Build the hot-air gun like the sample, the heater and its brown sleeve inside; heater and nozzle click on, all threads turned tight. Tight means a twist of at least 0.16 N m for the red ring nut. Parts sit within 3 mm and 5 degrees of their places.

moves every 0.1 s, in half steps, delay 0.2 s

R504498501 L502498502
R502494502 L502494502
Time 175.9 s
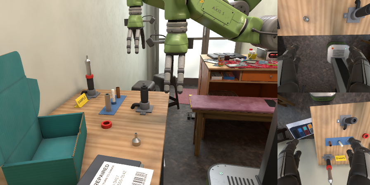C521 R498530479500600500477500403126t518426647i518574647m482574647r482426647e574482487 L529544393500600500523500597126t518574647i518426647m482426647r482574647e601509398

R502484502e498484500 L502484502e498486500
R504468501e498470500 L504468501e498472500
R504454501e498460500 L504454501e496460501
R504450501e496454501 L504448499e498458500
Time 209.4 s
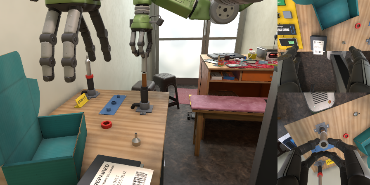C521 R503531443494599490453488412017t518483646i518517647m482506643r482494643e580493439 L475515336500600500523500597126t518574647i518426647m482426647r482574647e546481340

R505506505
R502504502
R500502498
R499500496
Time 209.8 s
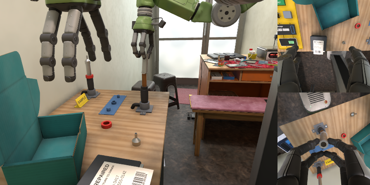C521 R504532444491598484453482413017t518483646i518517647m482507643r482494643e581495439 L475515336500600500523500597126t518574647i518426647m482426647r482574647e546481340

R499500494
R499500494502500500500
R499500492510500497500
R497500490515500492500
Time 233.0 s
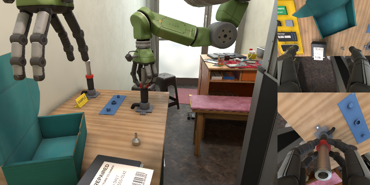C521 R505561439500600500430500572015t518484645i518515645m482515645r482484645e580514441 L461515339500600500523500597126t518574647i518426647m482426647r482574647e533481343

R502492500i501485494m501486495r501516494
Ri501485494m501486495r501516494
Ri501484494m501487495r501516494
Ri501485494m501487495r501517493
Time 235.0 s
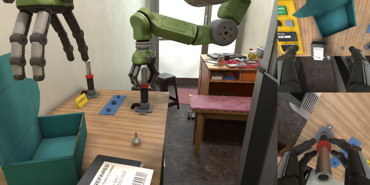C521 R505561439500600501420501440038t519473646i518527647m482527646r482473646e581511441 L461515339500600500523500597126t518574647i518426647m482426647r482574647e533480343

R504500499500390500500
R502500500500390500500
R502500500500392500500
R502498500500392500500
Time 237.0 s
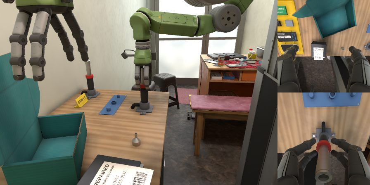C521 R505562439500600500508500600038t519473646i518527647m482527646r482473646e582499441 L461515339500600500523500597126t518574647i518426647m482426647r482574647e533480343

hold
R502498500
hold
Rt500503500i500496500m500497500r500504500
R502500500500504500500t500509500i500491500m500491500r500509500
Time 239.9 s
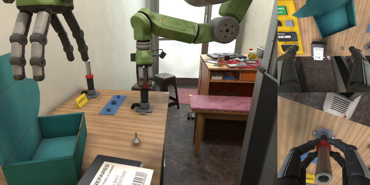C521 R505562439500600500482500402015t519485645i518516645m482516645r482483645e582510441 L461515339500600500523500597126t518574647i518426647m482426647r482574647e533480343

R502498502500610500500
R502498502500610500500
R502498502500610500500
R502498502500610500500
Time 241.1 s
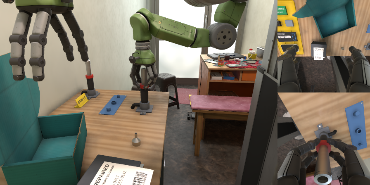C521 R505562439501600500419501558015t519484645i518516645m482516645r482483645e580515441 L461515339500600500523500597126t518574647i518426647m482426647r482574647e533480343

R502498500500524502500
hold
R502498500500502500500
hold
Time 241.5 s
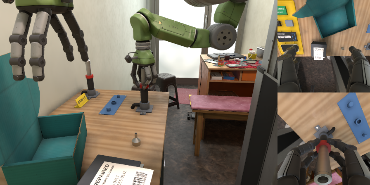C521 R505562439500600500431500572015t519484645i518516645m482516645r482483646e581515441 L461515339500600500523500597126t518574647i518426647m482426647r482574647e533480343

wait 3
R502496500
R504496499
hold
hold
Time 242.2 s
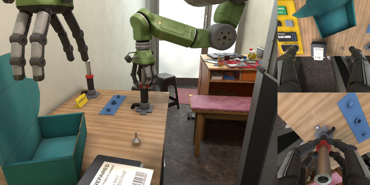C521 R505562439500600500431500573015t519484645i518516645m482516645r482483646e580515441 L461515339500600500523500597126t518574647i518426647m482426647r482574647e533480343

hold
R504496499500496500500t500505498i500491496m500492497r500510496
R504496499500494500500t500501500i500499500m500499500r500501500
R502496500500494500500t500499500i500501500m500501500r500499500
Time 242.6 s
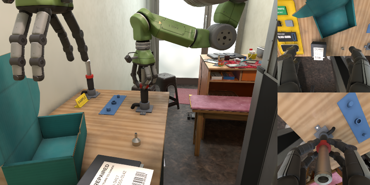C521 R505562439500600500431500572016t519484645i518516646m482516645r482483646e580515441 L461515339500600500523500597126t518574647i518426647m482426647r482574647e533480343

R502498500500492500500t500498500i500501500m500501500r500499500
R502498500500482500500t500498500i500501500m500501500r500498500
R502498500500468500500t500497500i500502500m500502500r500498500
R502498500500440500500t499492501i500507500m500507500r500493500
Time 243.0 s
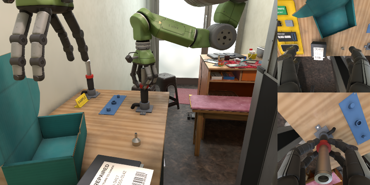C521 R505562439501600500425500566021t519482645i518519646m482518646r482481646e580515441 L461515339500600500523500597126t518574647i518426647m482426647r482574647e533480343

R502500500500414500500t499490501i500509500m500509500
R502500500500398500500t499494501i500507500m500507501
R502500502500392500500i500503500r500497500
R502498502500392500500
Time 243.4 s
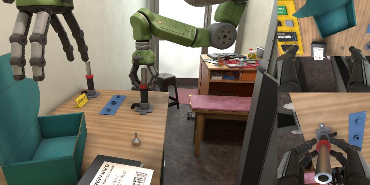C521 R505562439501600500401500514037t518473646i518527646m482526646r482475646e581514441 L461516339500600500523500597126t518574647i518426647m482426647r482574647e533480343

R502498500500392500500
R502500500500390500500
R502500500500390500500
R502500500500392500500
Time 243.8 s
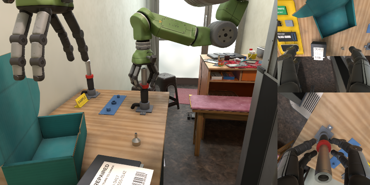C521 R505562439500600501422501437038t518473647i518527646m482527647r482473646e581513441 L461515339500600500523500597126t518574647i518426647m482426647r482574647e533480343

R502498502500392500500
R504498501500392500500
R502498500500392500500
R502500500500390500500
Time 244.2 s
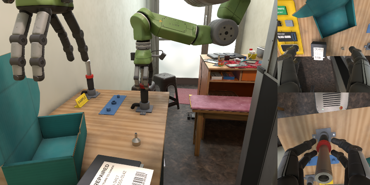C521 R505562439500600500492500400038t518473647i518527646m482527647r482473646e582511441 L461515339500600500523500597126t518574647i518426647m482426647r482574647e533480343

R502500500500390500500
R502500500500392500500
R500498500500392502500
R502498502500392500500
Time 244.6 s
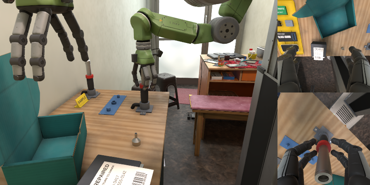C521 R505562439500600500568500426038t518473647i518527646m482527647r482473646e582509441 L461515339500600500523500597126t518574647i518426647m482426647r482574647e533480343

R502498502500390500500
R502500500500392500500
R502500500500392500500
R502498500500392500500
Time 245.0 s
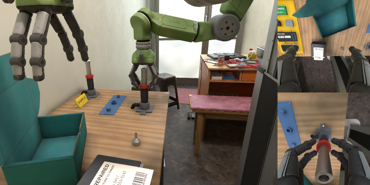C521 R505562439500600500600500499038t518473647i518527646m482527647r482473646e582507441 L461515339500600500523500597126t518574647i518426647m482426647r482574647e533480343

R502498500498392500500
R502500500498392500500
R502500500500392502500
R502498500500392502500
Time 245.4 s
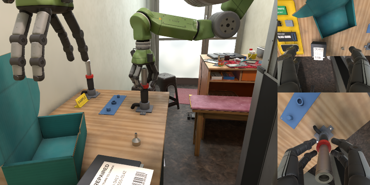C521 R505562439501600499570500572038t518473647i518527646m482527647r482473646e582504441 L461515339500600500523500597126t518574647i518426647m482426647r482574647e533480343

R502498502500398500500
R502498502500436500500
R502500500500476500500
hold
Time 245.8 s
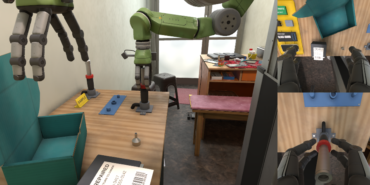C521 R505562439501600500509500600038t518473647i518527646m482527647r482473646e582502441 L461515339500600500523500597126t518574647i518426647m482426647r482574647e533480343

hold
R504500499500504500500t500503500i500498500m500497500r500502500
R504498499500508500500t500508500i500492500m500492500r500508500
R502498502500508502500t500511500i500489500m500489500r500511500
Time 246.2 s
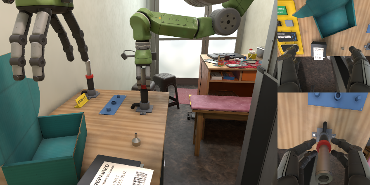C521 R505562439501600500509500600035t518475647i518526646m482526647r482474646e582502441 L461515339500600500523500597126t518574647i518426647m482426647r482574647e533480343

R502500502500508502500t500504499i500494499m500494499r500505499
R502500500500506500500t501500500i500499500m500499500r500501500
R502500500500508500500t500501500i500499500m500499500r500500501
R502498500500518500500t500507498i500491498m500491498r500508498
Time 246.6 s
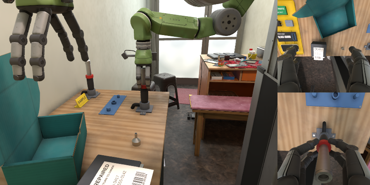C521 R505562439500600500513500599024t518480646i518520646m482519646r482481646e582502441 L461515339500600500523500597126t518574647i518426647m482426647r482574647e533480343

R502498500500532500500t500512496i500484495m500484495r500515495
R502500500500556500500t500513495i500483493m500483493r500517493
R502500500500582500500t500509497i500488495m500488495r500512495
R502498500500598500500
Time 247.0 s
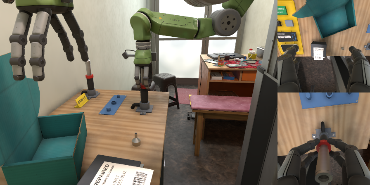C521 R505562439500600500538500592017t519484646i518517646m482516646r482483646e582503441 L461515339500600500523500597126t518574647i518426647m482426647r482574647e533480343

R502498500500606500500t500509497i500487495m500487495r500513495
R502498500500608500500t500510496i500484494m500485494r500515494
R502498500500610500500t499512495i500483493m500483493r500517493
R502498500500610500500
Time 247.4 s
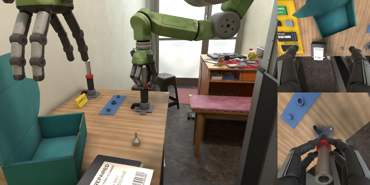C521 R505562439500600500592500540016t519484646i518517646m482516646r482483646e582506441 L461515339500600500523500597126t518574647i518426647m482426647r482574647e533480343

R502498500500610500500i500483493
R502498500500608500500
R502498500500608500500
R502498500500610500500
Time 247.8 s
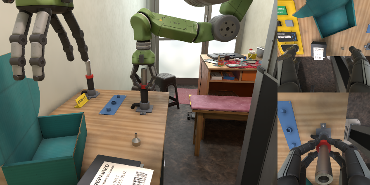C521 R505562439500600500592500460016t519484646i518516645m482515646r482484646e582508441 L461515339500600500523500597126t518574647i518426647m482426647r482574647e533480343

R502498500500610500500
R502498500500610500500
R502498502500610500500
R502498502500610500500
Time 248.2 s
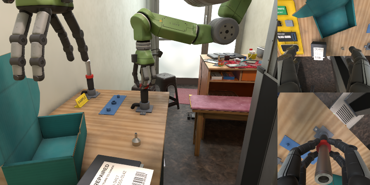C521 R505562439500600500533500406016t519484646i518516645m482515646r482484646e582511441 L461515339500600500523500597126t518574647i518426647m482426647r482574647e533480343

R502498500500608500500
R502498500500610500500
R502498500500610500500
R502498500500610500500
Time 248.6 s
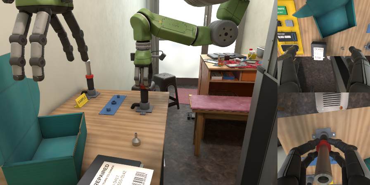C521 R505562439500600501453501412016t519484646i518516645m482515646r482484645e581513441 L461515339500600500523500597126t518574647i518426647m482426647r482574647e533480343

R502498500500610500500
R502498500500608500500
R502498500500610502500
R504498499500610502500
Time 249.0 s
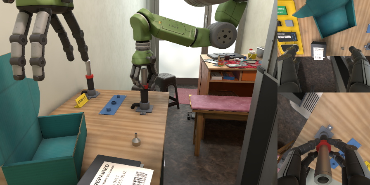C521 R505562439501600500403501474016t519484646i518516645m482515646r482484645e580515441 L461515339500600500523500597126t518574647i518426647m482426647r482574647e533480343

R502498500500604500500
R502498500500580500500
R502498500500556500500
R502498500500542500500t500509497i500486495m500486495r500514495
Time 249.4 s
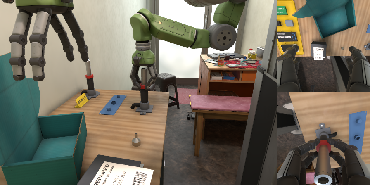C521 R505562439501600500411500545016t519484646i518516645m482515646r482484645e580516441 L461515339500600500523500597126t518574647i518426647m482426647r482574647e533480343

R502498500500540500500t500507497i500489496m500489496r500511496
R502498500500540500500
R502498500500530500500e498512500 Le500498500
R502498500500514500500
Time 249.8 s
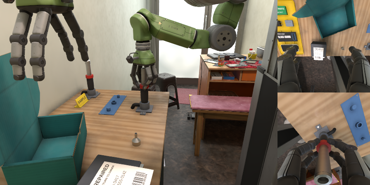C521 R505562439501600500429500571016t519484646i518517646m482516646r482483646e580516441 L461515339500600500523500597126t518574647i518426647m482426647r482574647e533480343

hold
hold
hold
R502498500500496500500t500504499i500494498m500494498r500506498
R502498500500494500500t500499500i500499500m500499500r500501500
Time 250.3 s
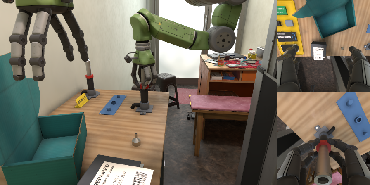C521 R505562439501600500434501575016t519484646i518517646m482516646r482483646e580518441 L461515339500600500523500597126t518574647i518426647m482426647r482574647e533480343

R502498500500494500500i500501500m500501500r500499500
R502498500500492500500t500498500i500501500m500502500r500499500
R502498500500482500500t500498500i500502500m500502500r500498500
R502500500500468502500t500497500i500502500m500503500r500498500
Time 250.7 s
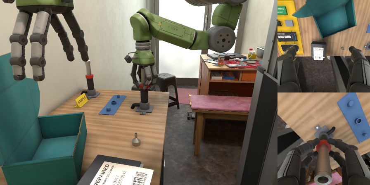C521 R505562439501600500431501572019t519483646i518518646m482517646r482482646e580518441 L461515339500600500523500597126t518574647i518426647m482426647r482574647e533480343

R502500500500440502500t499492500i500508500m500509500r500492500
R502498500500414500500t499491500m500511500
R504498499500400500500t499494500m500508500
R502500500500394500500m500503500
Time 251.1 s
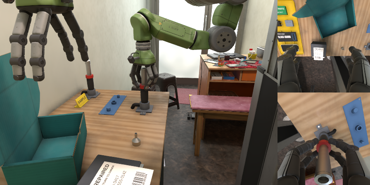C521 R505562439500600500410500544030t519477646i518523646m482522646r482477646e580517441 L461515339500600500523500597126t518574647i518426647m482426647r482574647e533480343

R502500500500392500500
R502500502500392500500m500499500
R502498502500394500500
R502500500500394500500
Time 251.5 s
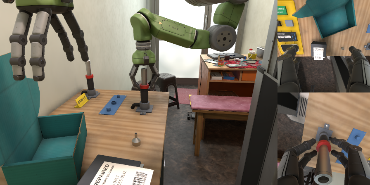C521 R505562439500600500406500467038t518473646i518527646m482528646r482473646e581516441 L461515339500600500523500597126t518574647i518426647m482426647r482574647e533480343

R502500500500394500500
R502500500500392500500
R502498500500392500500
R502498500500394500500
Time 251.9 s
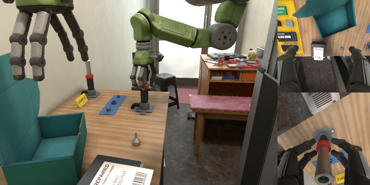C521 R505562439500600500458500409038t518473646i518527646m482527646r482473646e581515441 L461515339500600500523500597126t518574647i518426647m482426647r482574647e533480343

R502498500500394502500
R502500502500392502500
R502500502500392500500
R502500500500392500500
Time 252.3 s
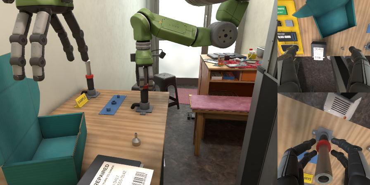C521 R505562439500600500536500407038t518473646i518527646m482527646r482473646e582513441 L461515339500600500523500597126t518574647i518426647m482426647r482574647e533480343

R502498500500394500500
R502498500500394500500
R502500500500394502500
R502498500500394502500
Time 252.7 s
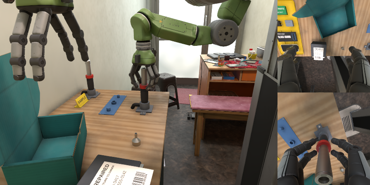C521 R505562439500600500592500461038t518473646i518527646m482527646r482473646e581511441 L461515339500600500523500597126t518574647i518426647m482426647r482574647e533480343

R502498500500394500500
R502498502500392500500
R502500502500392500500
R502500500500394502500
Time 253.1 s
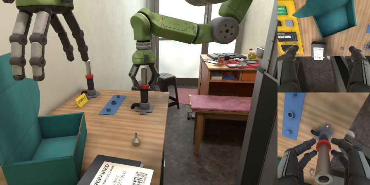C521 R505562439500600500592500539038t518473646i518527646m482527646r482473646e582509441 L461515339500600500523500597126t518574647i518426647m482426647r482574647e533480343

R502500500500394502500e502496500
R502498500500400500500
R502498500500438500500
R502500500500478500500
